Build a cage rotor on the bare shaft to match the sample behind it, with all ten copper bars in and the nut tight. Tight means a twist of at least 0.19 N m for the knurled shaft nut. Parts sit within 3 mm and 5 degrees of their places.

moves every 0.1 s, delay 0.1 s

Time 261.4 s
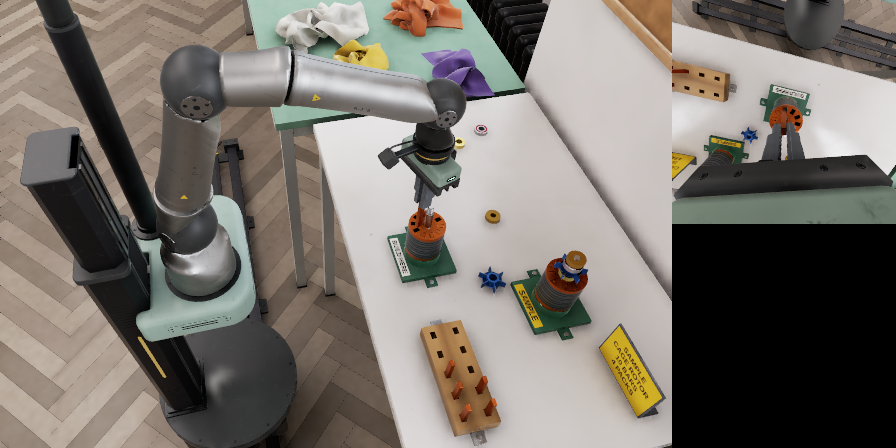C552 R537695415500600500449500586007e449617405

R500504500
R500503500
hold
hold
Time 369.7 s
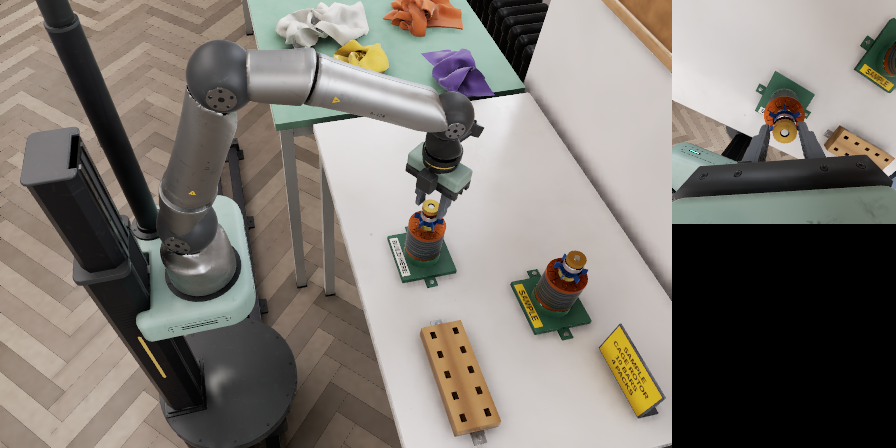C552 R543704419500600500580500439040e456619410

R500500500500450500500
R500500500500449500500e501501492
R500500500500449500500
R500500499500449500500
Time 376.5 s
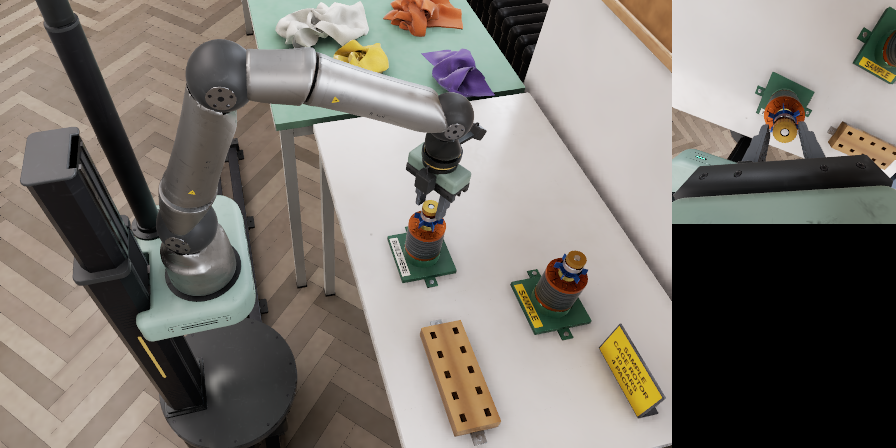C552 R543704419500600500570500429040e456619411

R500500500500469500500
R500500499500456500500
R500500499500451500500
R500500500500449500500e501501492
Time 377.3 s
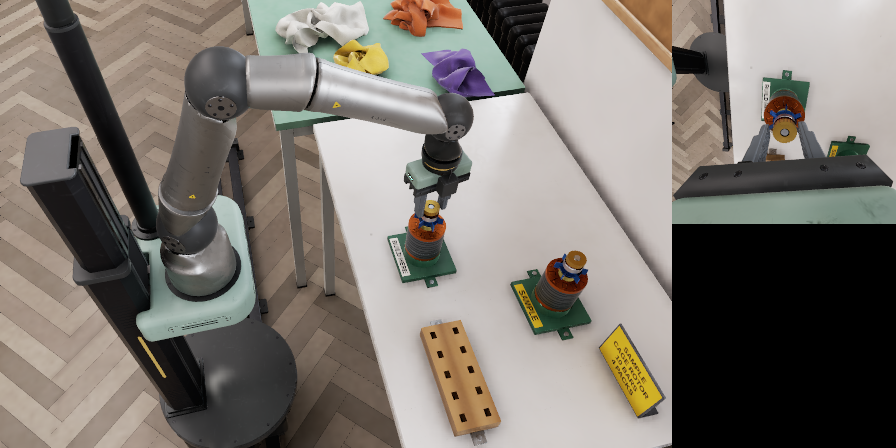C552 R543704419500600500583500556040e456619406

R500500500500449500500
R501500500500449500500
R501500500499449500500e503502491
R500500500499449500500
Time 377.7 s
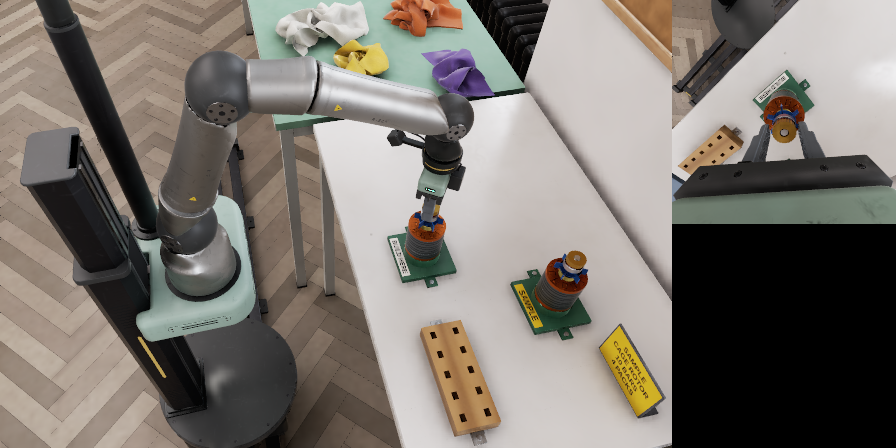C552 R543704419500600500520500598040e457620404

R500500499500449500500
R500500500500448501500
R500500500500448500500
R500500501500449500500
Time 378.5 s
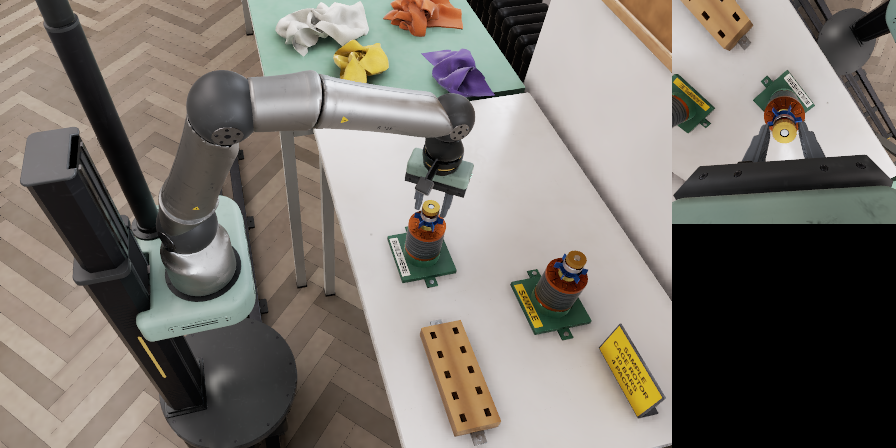C552 R543704419500600500402500520040e459622396

R500501500500449500500
R500500500500449500500e504506484
R500500500500449500500
R500500499500452500500
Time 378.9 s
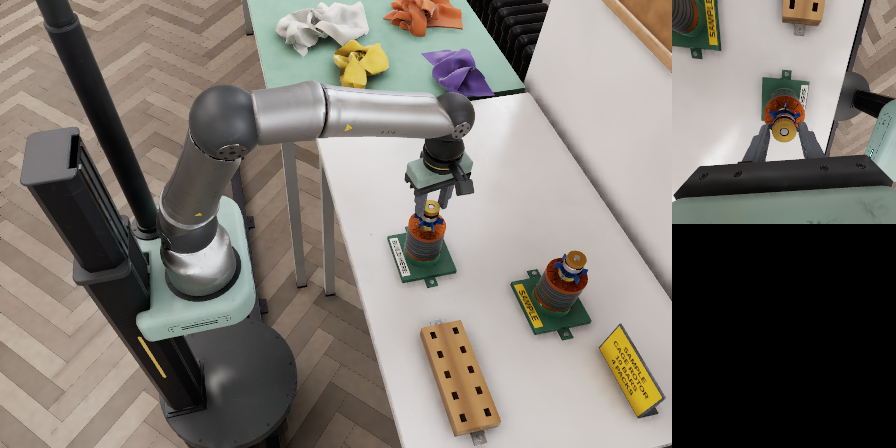C552 R543704419500600500416500445040e460624389

R500500501500464500500
R500500501500477500500
R500500500500489500500
R500500500500497500500
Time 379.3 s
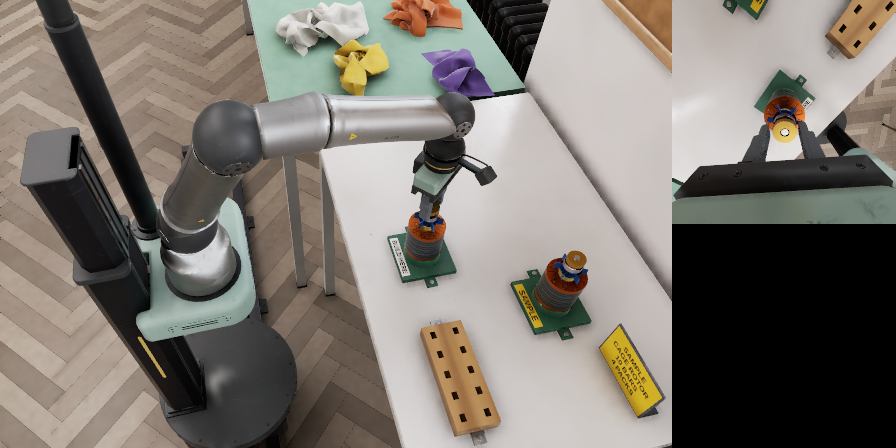C552 R543704419500600500444500417040e461626386

R500500500
R500500500500500500460
hold
hold
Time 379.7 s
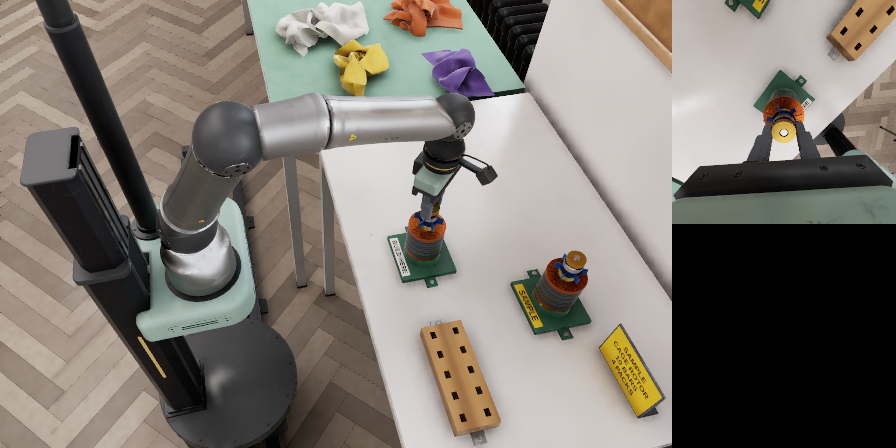C552 R543704419500600500444500417032e461626386

hold
R500500501500501500500
R500500501500508500500
R500500501500517500500
R500500501500531500500
R500500501500544500500
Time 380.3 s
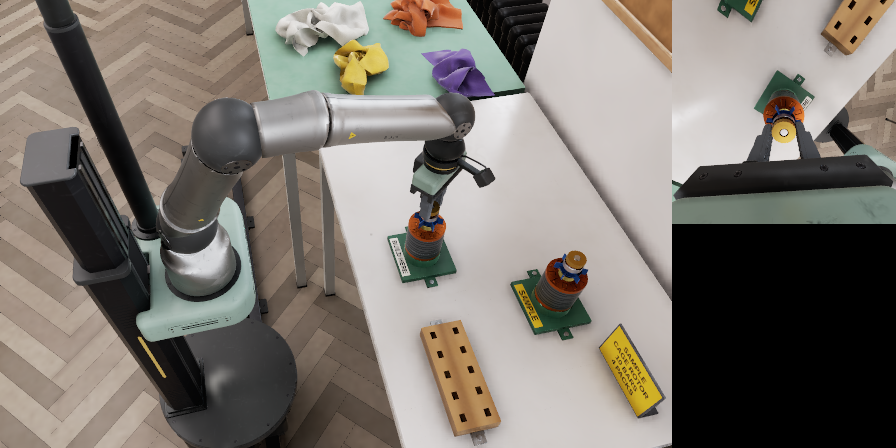C552 R543704419500600500430500429032e460624389

R500500500500550500500e496494513
R500500500500551500500
R500500500500552500500
R500500500500551500500
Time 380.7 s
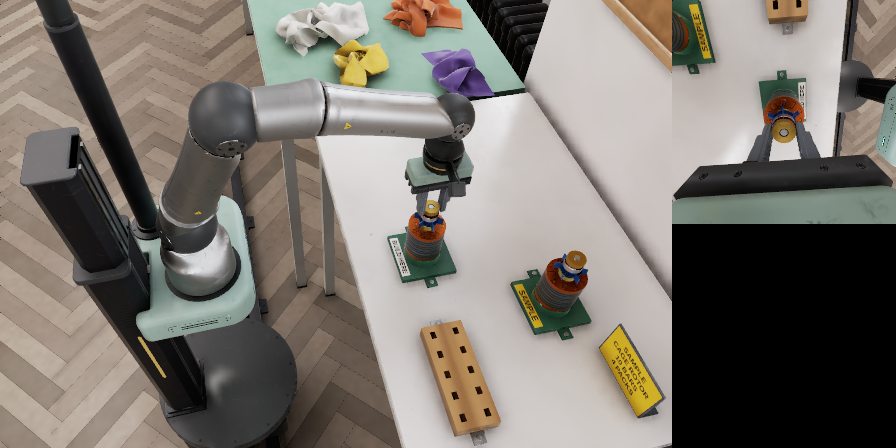C552 R543704419500600500400500497032e459622395

R500500500500551500500
R500500500500551500500
R500500500500551500500
R500500500500551500500e498499506
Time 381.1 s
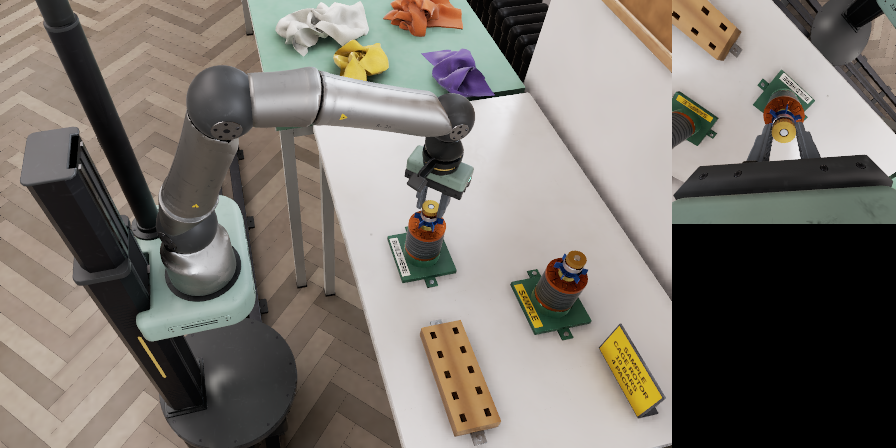C552 R543704419500600500420500561032e458621399

R500500500500551500500
R500500500500551500500
R500500500500552500500
R500500500500552500500
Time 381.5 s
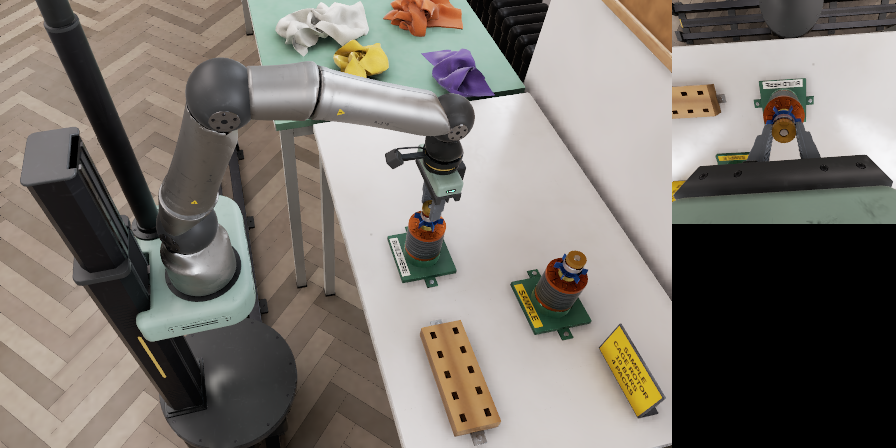C552 R543704419500600500496500600032e457620403

R499500500500551500500
R499500500500551500500
R499500500500551500500
R499500500500551500500
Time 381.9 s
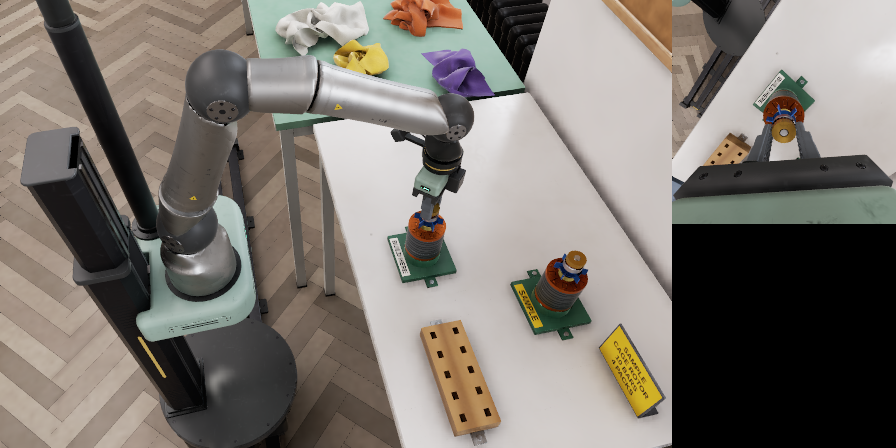C552 R543705419500600500568500574032e457620407

R499500500500551500500e500500502
R499500500500551500500
R499500500500551500500
R499500500500551500500
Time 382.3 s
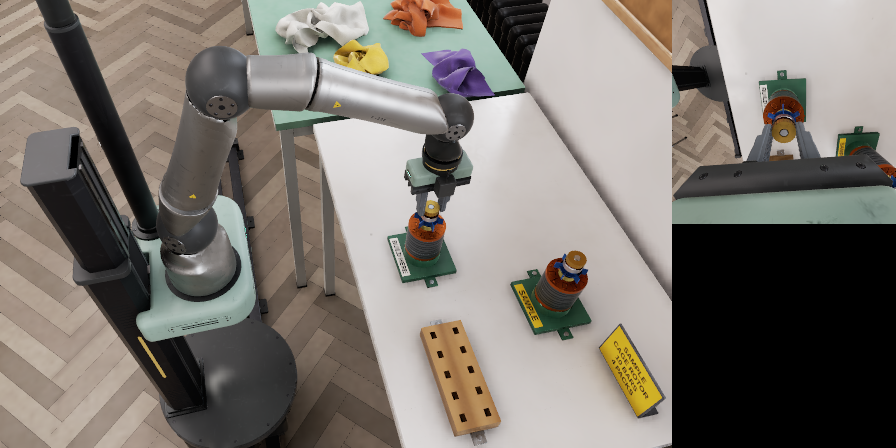C552 R543705419500600500599500514032e457619408

R499500500500551500500
R499500500500548500500
R499500501500537500500
R499500501500523500500
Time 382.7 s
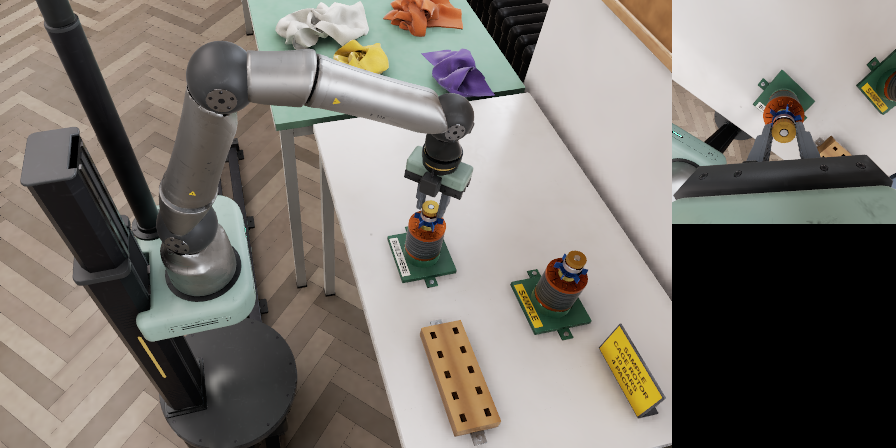C552 R543705419500600500577500436032e456619411

R499500501500511500500
hold
hold
R499500500500500500510
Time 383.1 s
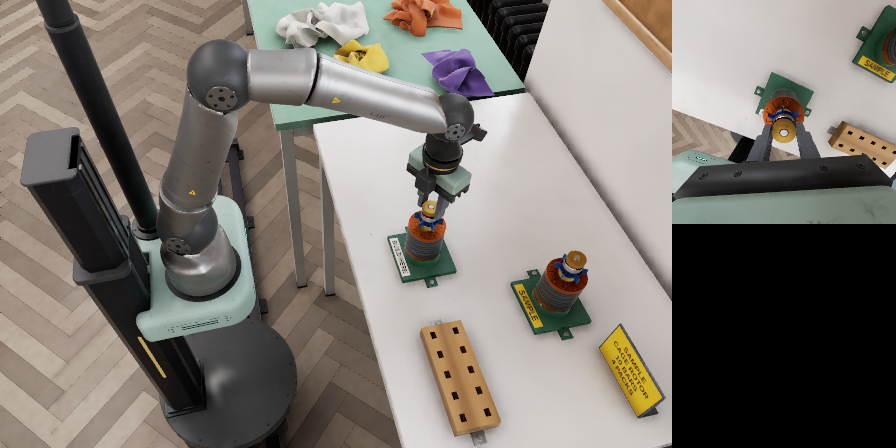C552 R543705419500600500566500425032e456619411

R499500500500500500508
R500500500500498500500
R500500500500492500500
R500500500500483500500
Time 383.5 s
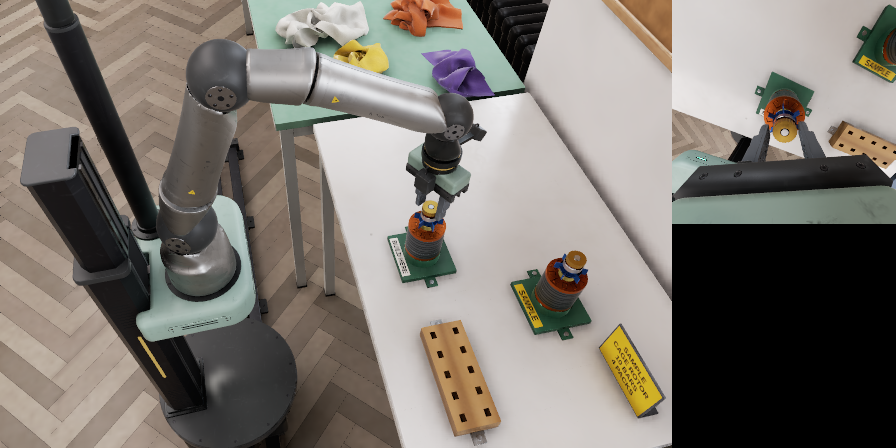C552 R543705419500600500567500426040e456619411

R500500500500468500500
R500500500500456500500
R500500500500451500500e501501492
R500500500500449500500
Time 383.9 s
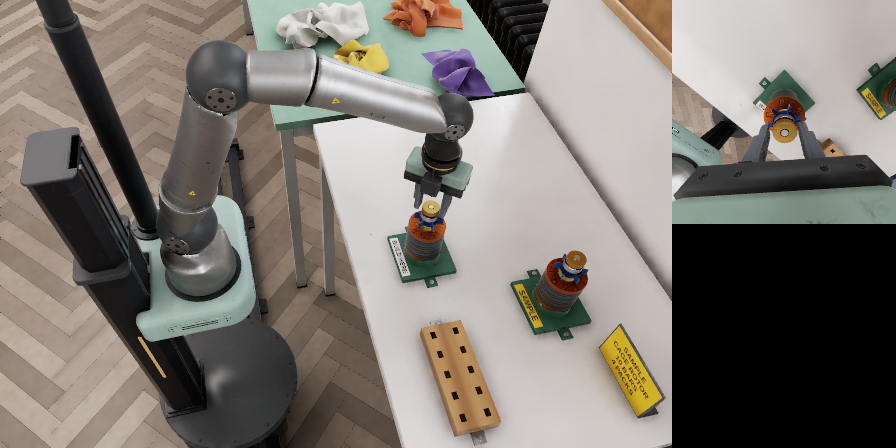C552 R543705419500600500596499471040e456619409

R500500499500448501500
R500500500500449501500
R500501500500449500500
R500500499500449500500
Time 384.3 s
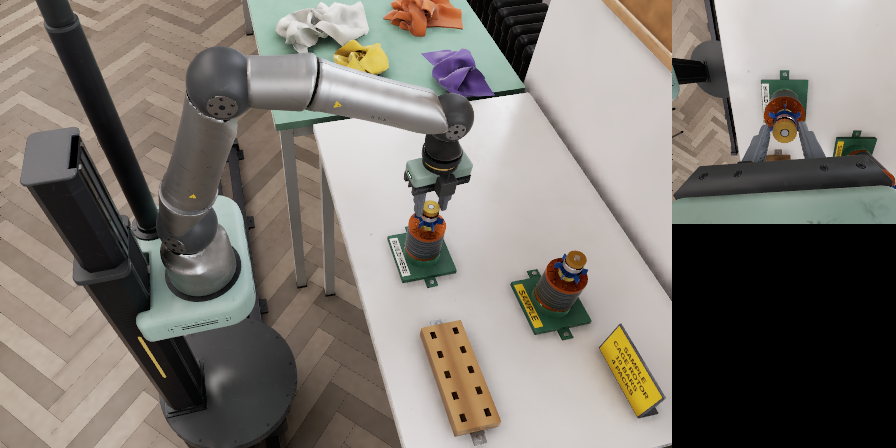C552 R543705419500600500592500539040e457620407

R500500500500449500500
R501500500500449500500
R500500500500449500500e502501491
R500500500500449500500
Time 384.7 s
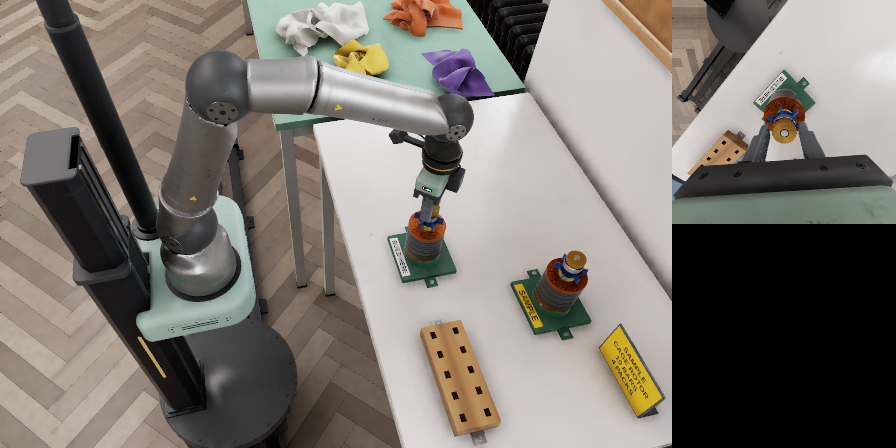C552 R543705419500600500538500592040e457620405

R500500499500449500500
R500500501500449500500
R501500500500449500500
R501500500500449500500e503503489
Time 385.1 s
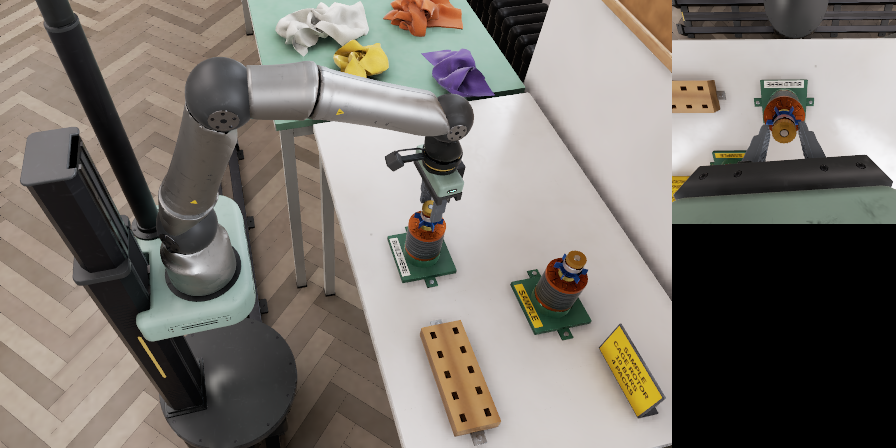C552 R543705419500600500453500588040e458620401

R500500500500449500500
R500500500499449500500
R500500501499449500500
R500500500500449500500e503504486
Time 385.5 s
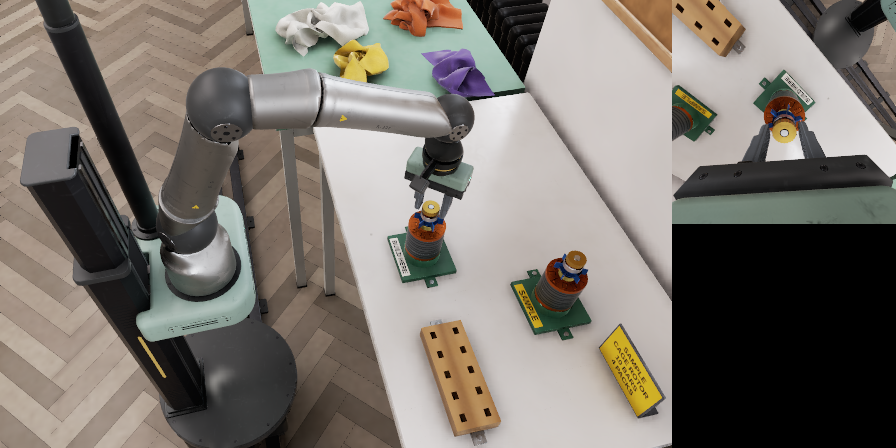C552 R543705419500600500404500529040e459622396

R500500500500449500500
R500501500500449500500
R500500501500449500500
R500500500500452500500
